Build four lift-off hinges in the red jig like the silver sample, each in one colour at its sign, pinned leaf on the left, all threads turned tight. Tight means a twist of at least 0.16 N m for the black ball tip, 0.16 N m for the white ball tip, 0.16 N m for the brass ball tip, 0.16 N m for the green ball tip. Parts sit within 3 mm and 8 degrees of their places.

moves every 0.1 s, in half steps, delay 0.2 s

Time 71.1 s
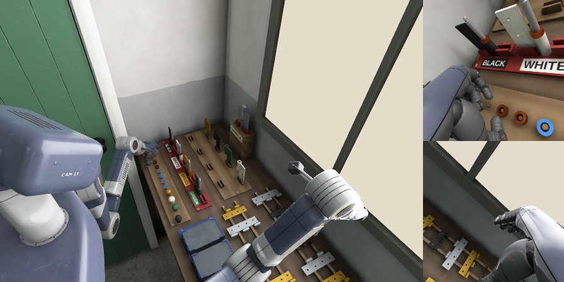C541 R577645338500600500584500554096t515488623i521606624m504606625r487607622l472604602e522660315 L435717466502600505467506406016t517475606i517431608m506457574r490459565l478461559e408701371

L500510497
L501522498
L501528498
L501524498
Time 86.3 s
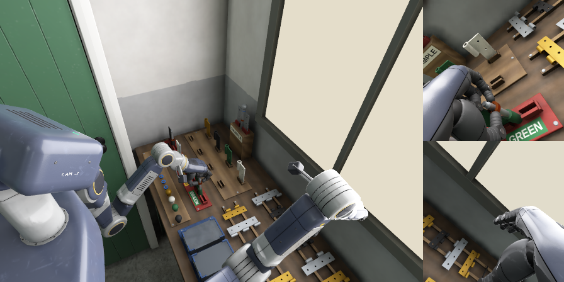C541 R577645338500600500584500554096t515488623i521606624m504606625r487607622l472604602e522660315 L491703418505600502409506458009t518470607i518437608m506455565r490459557l478458552e412700375

Li499497500m500500506l500500503
Li499499500m500500506r500501506l500502505
Lm500501505l500501503
Lm500501503r500500503
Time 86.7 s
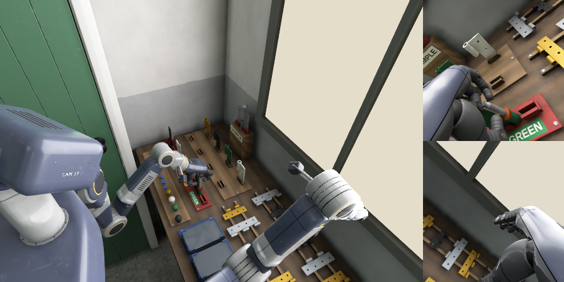C541 R577645338500600500584500554096t515488623i521606624m504606625r487607622l472604602e522660315 L491703418505600502409506458014t517473607i517433608m506456569r490459559l478459554e412700375

Lr500500502l500500502
Lm500500501r500500502
hold
Lm500500501r500500501l501500501
L498500499l501501501
hold
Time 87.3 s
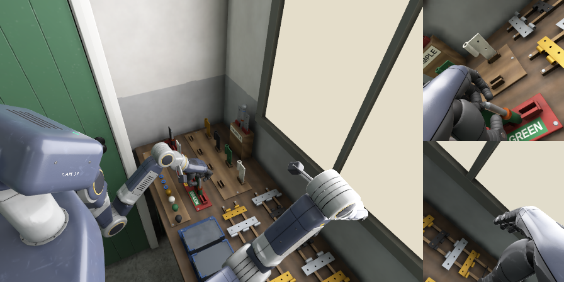C541 R577645338500600500584500554096t515488623i521606624m504606625r487607622l472604602e522660315 L491703418505600502409506458013t517473607i517433608m506457574r490460566l479461559e412700375

hold
L497486498
L498470499
L498448499e504482561
L498434499e509474574
L498442499
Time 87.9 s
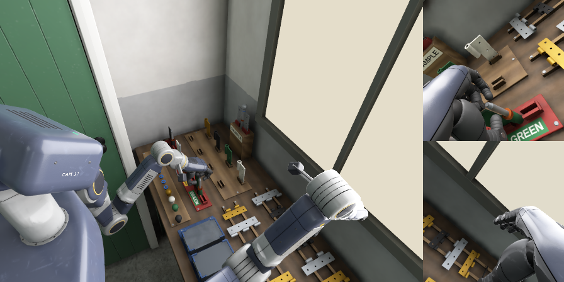C541 R577645338500600500584500554096t515488623i521606624m504606625r487607622l472604602e522660315 L491699418505600502409505458013t517473607i517433608m506457574r490460566l479461559e413698381

L498458499
hold
L500494497
L500498497
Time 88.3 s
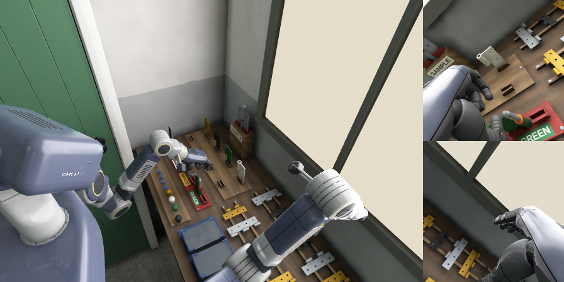C541 R577645338500600500584500554096t515488623i521606624m504606625r487607622l472604602e522660315 L491688418505600503409506458013t517473607i517433608m506457574r490460566l479461559e414694391

hold
hold
Lt501503504i500496506m500500505
Lt501513513i500484515m499495523
Lt502524517i504471516m498472543
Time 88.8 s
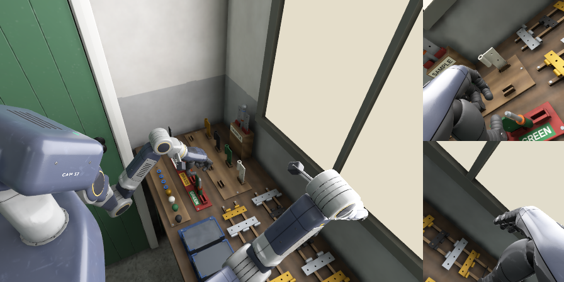C541 R577645338500600500584500554096t515488623i521606624m504606625r487607622l472604602e522660315 L491688418505600502409506458014t517474608i517432610m506457575r490460566l479461559e415694391

Lt499528512i506469508m499448542
Lt499526503i505482501m500446525
Lt497515499i503494500m502464507
Li502497499m502484500
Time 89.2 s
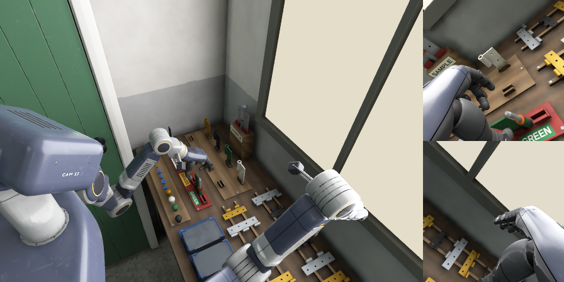C541 R577645338500600500584500554096t515488623i521606624m504606625r487607622l472604602e522660315 L491688418505600502409506458077t518501625i521399625m504419623r490460566l479461559e415694391

Lt498503499
hold
Li500499500
hold
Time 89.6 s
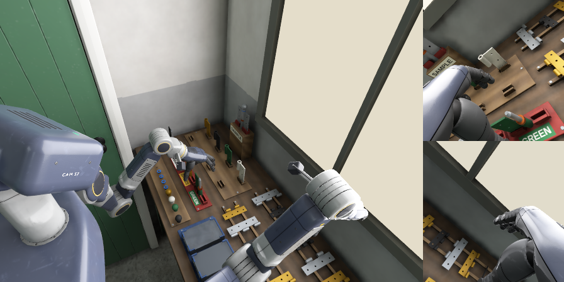C541 R577645338500600500584500554096t515488623i521606624m504606625r487607622l472604602e522660315 L491688418505600502409506458096t515512623i524395624m507394625r490460566l479461559e415694391

Lt500492501i500506501m500504500
L504500505502500501500t500482501i500516501m500512500
L512500514503500502500t500483501m500513500
L520500523506500502500t500486500i500512500m500512500
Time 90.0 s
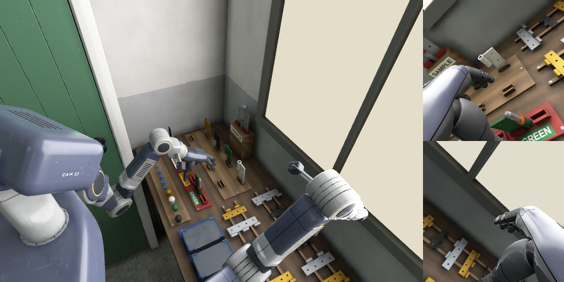C541 R577645338500600500584500554096t515488623i521606624m504606625r487607622l472604602e522660315 L491688418505600502409505458095t515507624i524399625m507396625r490460566l479461559e415694391

L525500529508500503500t500486500i500513500m500512500
L531500539509500504500t500487500i500513500m500512500
L538502546512500504500t500488500i500512500m500512500
L543502550512500504500t500490500i500512500m500512500
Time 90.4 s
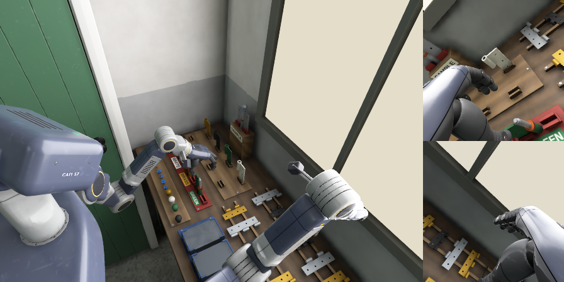C541 R577645338500600500584500554096t515488623i521606624m504606625r487607622l472604602e522660315 L497688426502600508409505459052t515485624i524420625m506416625r490460566l479461559e418691397

L545502554512500504500t500492500i500512500m500512500
L545502557514500505500t500492500i500505500m500512500e525466537
L545502554514500505500t500498500i500504500m500505500e526466535
L546500552514500505500t500498500m500504500e530468530
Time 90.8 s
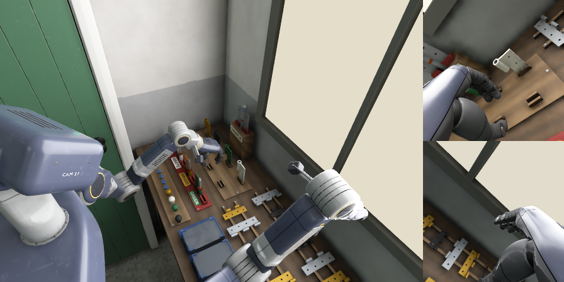C541 R577645338500600500584500554096t515488623i521606624m504606625r487607622l472604602e522660315 L505689436498599515409504459029t515475624i524433625m506429625r490460566l479461559e423684405

L545500554514500505500m500501500e532468527
L543502553512500504500t501493499i499504499m500504499r500500499l500500499
L541502549512500504500t500499500i500501500m500501500r500500501l500500501
L536500542510500503500t500494499i500504499m500504499r500500499l500500499
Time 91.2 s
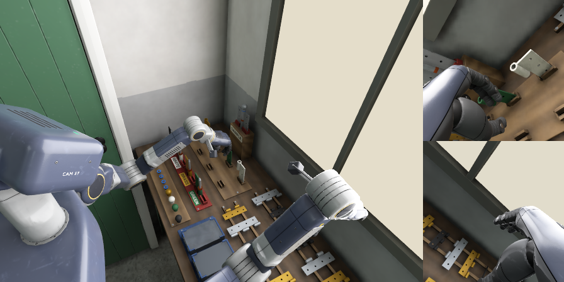C541 R577645338500600500584500554096t515488623i521606624m504606625r487607622l472604602e522660315 L515689449493597524409504459023t515472624i524435625m506434625r490460566l479461559e430677411

L531500536510500503500t499502501i500498501m500499501r500500501l500500501
L522500527509500502500
L517500518
L507498510503500500500t500501500
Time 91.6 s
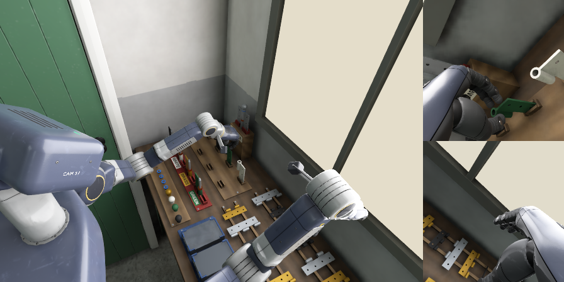C541 R577645338500600500584500554096t515488623i521606624m504606625r487607622l472604602e522660315 L523690459490595531409503460018t515469624i523437625m506436625r490460566l479461559e435672414

hold
hold
L497508498
L497520498
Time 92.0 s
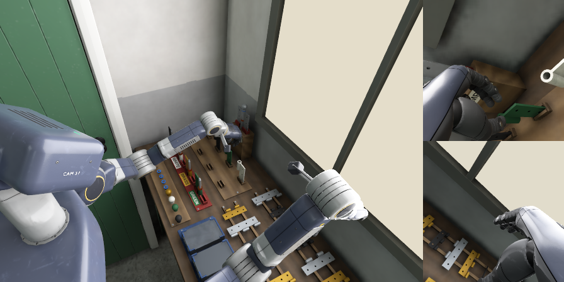C541 R577645338500600500584500554096t515488623i521606624m504606625r487607622l472604602e522660315 L524690461490594533409504460021t515471624i523435626m506435626r490460566l479461560e436671414

L498532499
L498540499
L498536499
L500524497
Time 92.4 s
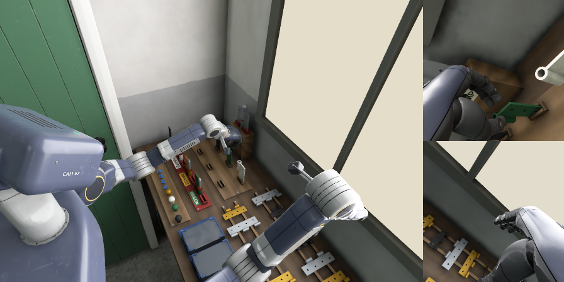C541 R577645338500600500584500554096t515488623i521606624m504606625r487607622l472604602e522660315 L524697462490594533409504460021t515471624i523435626m506435626r490460566l479461560e435674412

L500510497
L498502496
hold
Lt500496500i500506500m500505500
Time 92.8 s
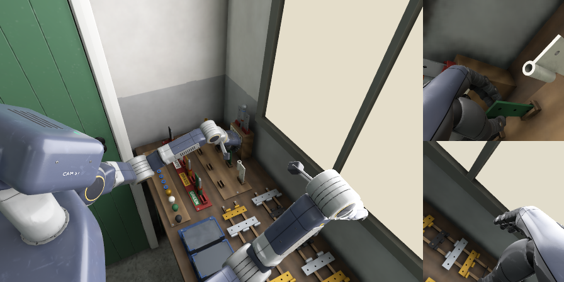C541 R577645338500600500584500554096t515488623i521606624m504606625r487607622l472604602e522660315 L524700461490594533409504460021t515471624i523435626m506435626r490460566l479461560e435676411

L498498499t500495500i500507500m500506500
Lt500495500i500507499m500506499
Lt500495500i500507499m500506499
Lt500496500i500506500m500505500
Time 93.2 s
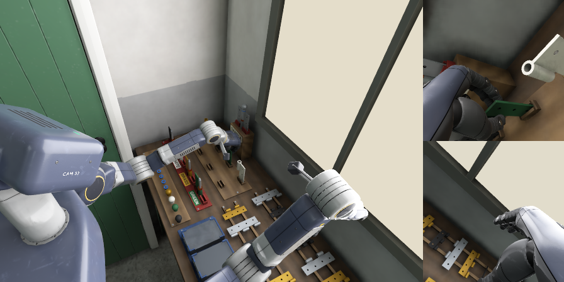C541 R577645338500600500584500554096t515488623i521606624m504606625r487607622l472604602e522660315 L524700462490594533409504460010t515466624i523442626m506441626r490460566l479461560e435676411

Lt500496500i500505500m500505500
Lt500495500i500504500m500505500
Lt500496499i499503499m500501499
Lt501488495i498506497m499504497r500500497l500499498
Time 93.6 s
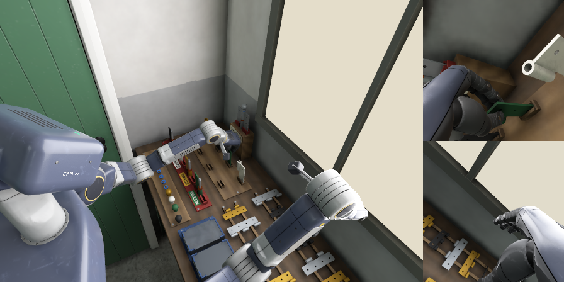C541 R577645338500600500584500554096t515488623i521606624m504606625r487607622l472604602e522660315 L524700462490594533409504460002t515463625i524447626m507447626r490460566l479461560e435676411

Lt502481492i498509496m499507496l501500497
Lt502481492i498510496m499508496r500500497l501499497
Lt502481493i498511496r500500497l501499497
hold
